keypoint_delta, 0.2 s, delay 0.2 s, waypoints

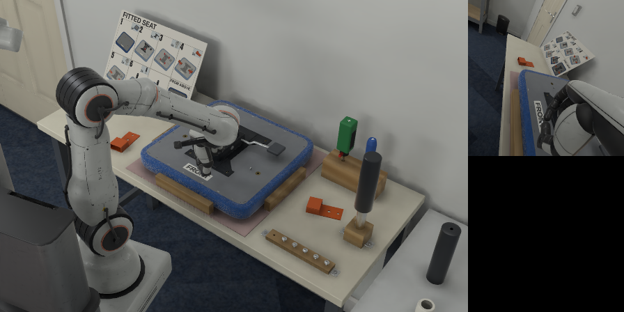R -90 1180 1366, -2 100 1, -27 -2 96, 0, tips 24 54 154, 26 78 156, 9 63 91, -14 59 82, -31 58 74. Base. Camera 1298, 0 64 77, 100 0 0

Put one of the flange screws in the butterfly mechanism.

R453500577498501508490499504t500502499i501497499m500499501r500500500l501499501 B500500500
